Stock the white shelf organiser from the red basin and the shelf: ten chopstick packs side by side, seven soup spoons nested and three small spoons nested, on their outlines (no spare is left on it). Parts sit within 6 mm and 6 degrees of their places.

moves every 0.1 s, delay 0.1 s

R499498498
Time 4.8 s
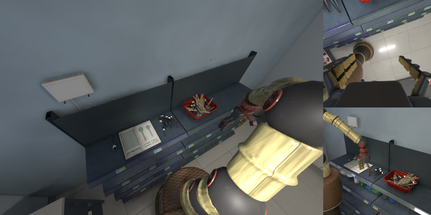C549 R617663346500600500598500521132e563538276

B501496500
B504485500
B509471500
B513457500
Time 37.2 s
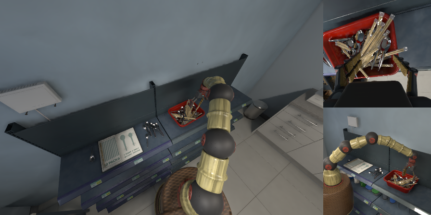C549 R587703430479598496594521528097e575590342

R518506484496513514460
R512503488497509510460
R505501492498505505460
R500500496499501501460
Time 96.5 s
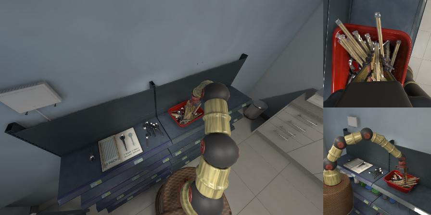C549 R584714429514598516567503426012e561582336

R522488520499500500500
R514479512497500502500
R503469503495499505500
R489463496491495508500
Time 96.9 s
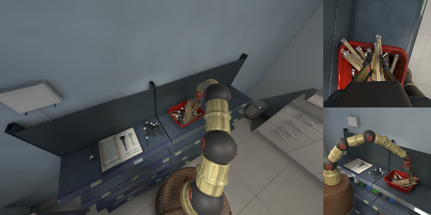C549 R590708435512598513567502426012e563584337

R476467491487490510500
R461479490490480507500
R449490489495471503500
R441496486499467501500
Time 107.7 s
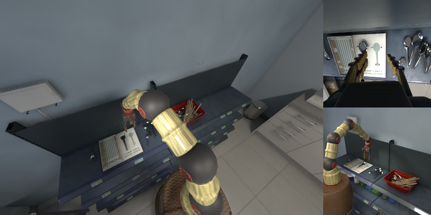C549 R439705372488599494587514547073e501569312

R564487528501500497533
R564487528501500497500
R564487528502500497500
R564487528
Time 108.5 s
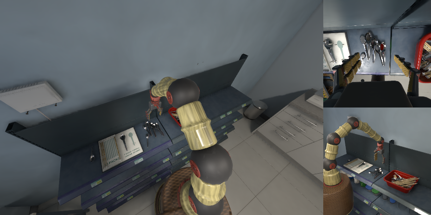C549 R491695396493600496588508547110e525563318

R564488528501500497500
R564491529501500497500
R564494528501500497500
R565497528502500497500
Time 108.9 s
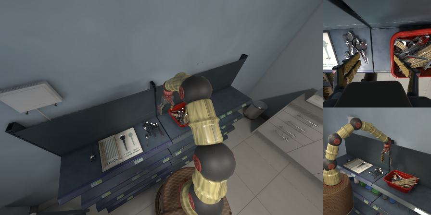C549 R517691408496600497588505547110e535565323

R565498528
R565500528501501498500
R564500528501501498500
R563501527501500498500
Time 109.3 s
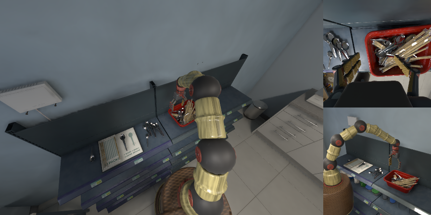C549 R543691420498600498588503547110e547571330

R561501526
R554501523501500498500
R545500519
R532500513
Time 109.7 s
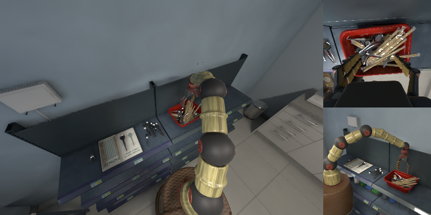C549 R567693431499600499588502547110e557579337

R521499509
R509499503
R502498500501500499500
hold
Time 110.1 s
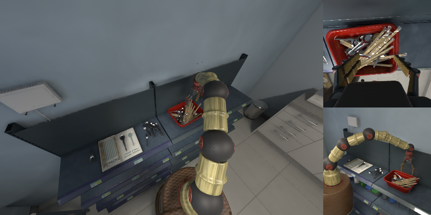C549 R575693434499600499588501547110e559581338

hold
hold
hold
R497498498
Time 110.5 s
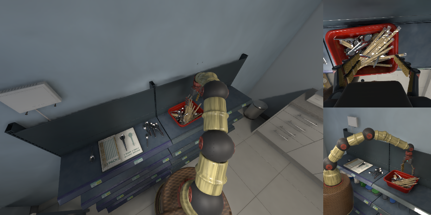C549 R575693434500600500588500547110e560581339

hold
hold
hold
hold
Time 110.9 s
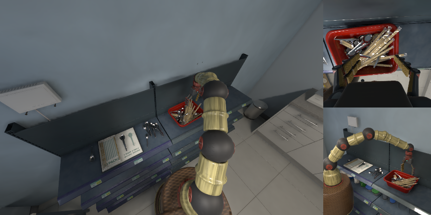C549 R574693434500600500588500547110e559581338

R499499498501501500460
R497500497502505501460
R496502494503510502460
R495504492504516503500
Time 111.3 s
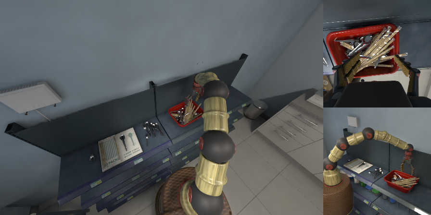C549 R573694433499600502591501540110e559580337

R493506490506521504500
R492507490507524505460
R491509489507526506460
R492509490507527506460
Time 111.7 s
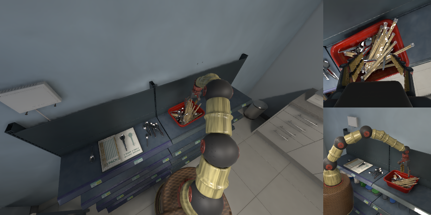C549 R571698430494599512600505508084e559575332

R492509491508527505460
R493508493507524505460
R494508494506520504460
R496510496504513503464
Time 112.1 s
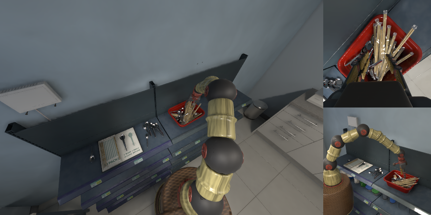C549 R568702428494597524596513473047e558572328

R495513497502507502500
R496514498
R497513500
R498507500
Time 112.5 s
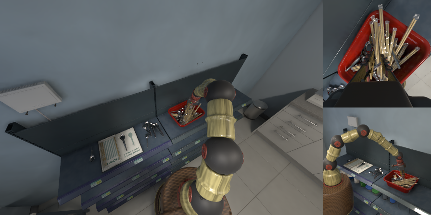C549 R567708428494596526593515468021e558574329

R499501499
hold
hold
R499498498
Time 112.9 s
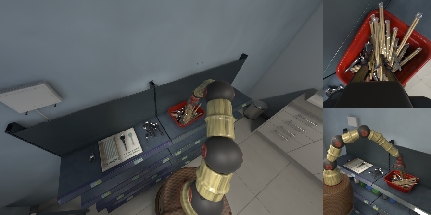C549 R567709428494596526593515468021e558575329

hold
R499500499499500499500
R499503500498500497500
R498506502498501495500
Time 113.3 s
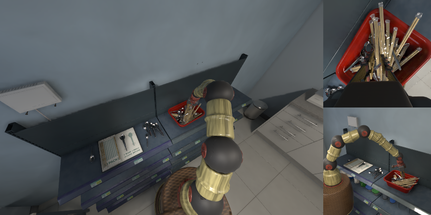C549 R567710428495597525594513468021e558576330

R498509503498501494500
R498511503498501495500
R499513502
R500511502
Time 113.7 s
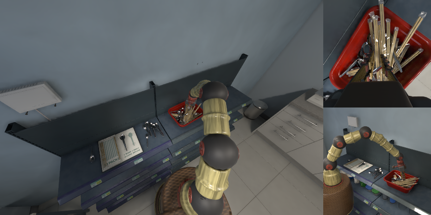C549 R567715429502598522594506466021e556580334

R500509500
R500504500
R499503499
hold
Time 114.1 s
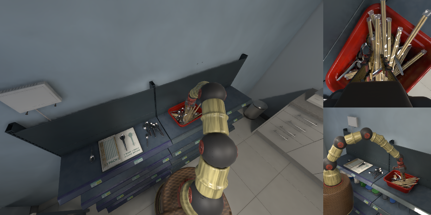C549 R567717431502597522594506466020e556581336

hold
R499503499500500500480
hold
hold
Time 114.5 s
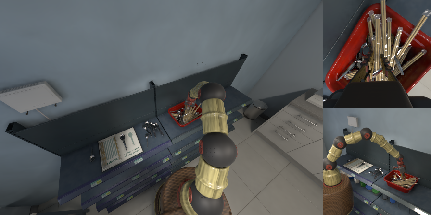C549 R567717431503597523594505466020e555582336

hold
R499502498
hold
hold
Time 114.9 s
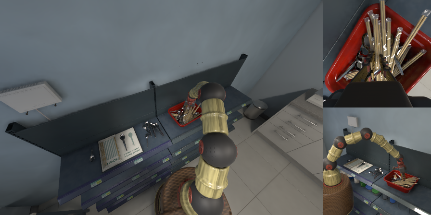C549 R567718431503597523594505466013e555582336

hold
hold
hold
R499492498
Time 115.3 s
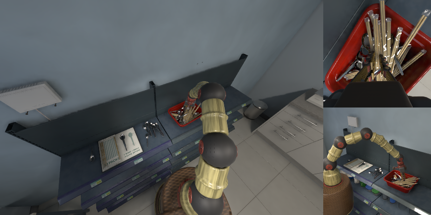C549 R567718431502597523594506466012e555581336

R499481498498500501500
R499467498492500501500
R496458494486499501500
R487458488484493501500
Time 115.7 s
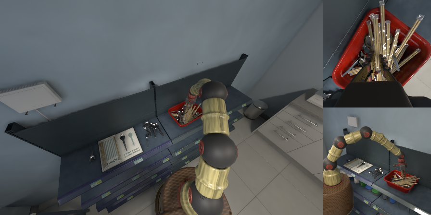C549 R566707430501599513594503466012e555578334

R477466481486485500500
R465479473491477499500
R457488467496471499500
R453495463499469500500
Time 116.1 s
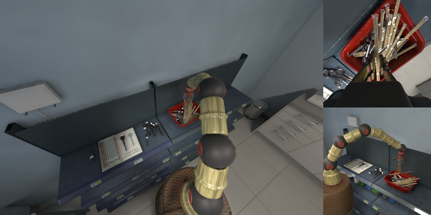C549 R553698419501600500600499495012e549571330

R455495464500469501500
R459497467499471501500
R464497473499475501500
R473499480499481500500
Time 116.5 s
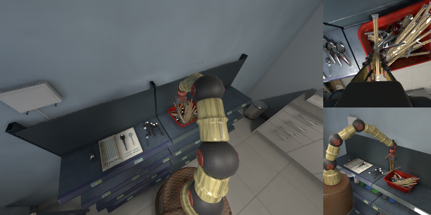C549 R537696407501600500593499536012e541564323

R482498486500487500500
R491498492500493501500
hold
hold
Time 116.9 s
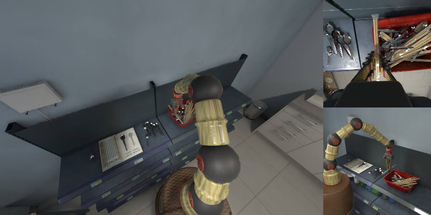C549 R531696403500600500588500547012e539563320

R502499499
hold
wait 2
R502498498
hold
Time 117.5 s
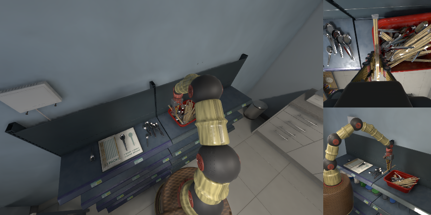C549 R532696403500600500588500547012e539563320

R501499499
hold
hold
R492499494
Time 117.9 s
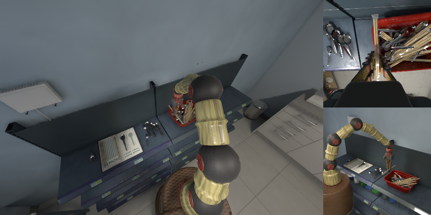C549 R532697403500600500588500547012e539563320

R482500489
R469502483
R459503479
R450505473
